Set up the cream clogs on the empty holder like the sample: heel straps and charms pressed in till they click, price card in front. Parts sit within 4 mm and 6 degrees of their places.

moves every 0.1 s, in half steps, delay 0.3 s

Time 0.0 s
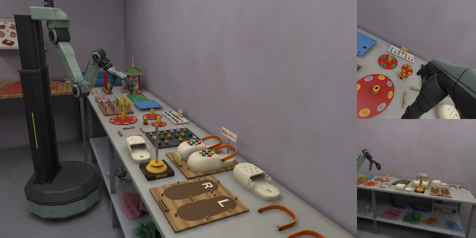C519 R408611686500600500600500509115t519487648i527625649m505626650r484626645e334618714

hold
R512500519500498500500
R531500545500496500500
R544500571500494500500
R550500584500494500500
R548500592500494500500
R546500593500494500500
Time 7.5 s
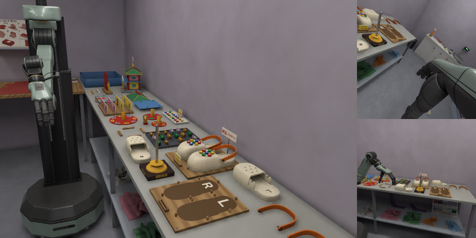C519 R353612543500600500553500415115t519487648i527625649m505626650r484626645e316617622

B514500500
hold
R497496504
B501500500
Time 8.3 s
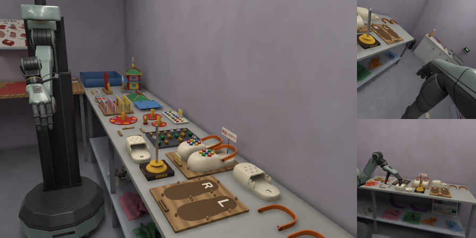C519 R357611533500600500553500415115t519487648i527625649m505626650r484626645e320617611

B506500500
B507500499
B507500499
B508500500
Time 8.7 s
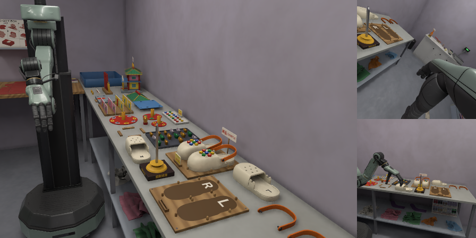C519 R358611530500600500553500415115t519487648i527625649m505626650r484626645e321617609

B508500500
B509500500
B509500500
B510500500
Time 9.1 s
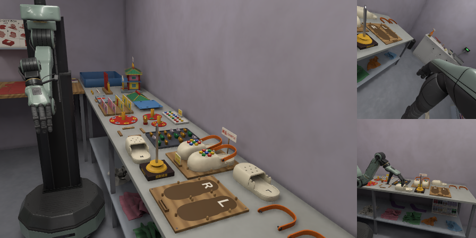C519 R359611527500600500552500415115t519487648i527625649m505626650r484626645e322617605

B510500500
B511500500
B511500500
B510500500
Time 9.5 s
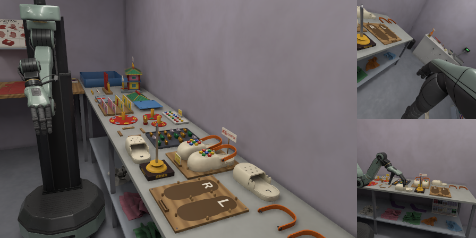C519 R361611523500600500552500415115t519487648i527625649m505626650r484626645e323617601

B510500500
B510500500
B510500500
B510500500
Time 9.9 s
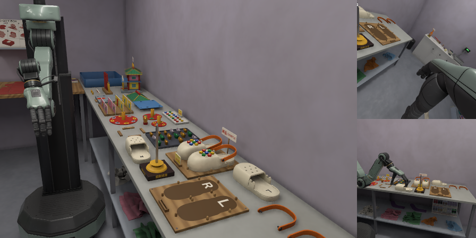C519 R362611518500600500552500415115t519487648i527625649m505626650r484626645e325617597

B510500499
B509500499
B508500500
B508500500
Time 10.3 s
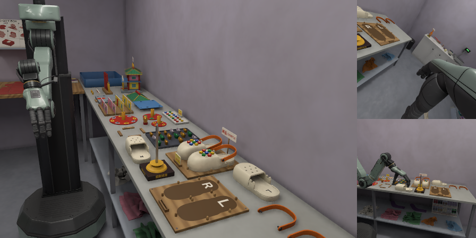C519 R364611514500600500552500415115t519487648i527625649m505626650r484626645e326617593

B508500500
B507500500
B506500500
B505500500
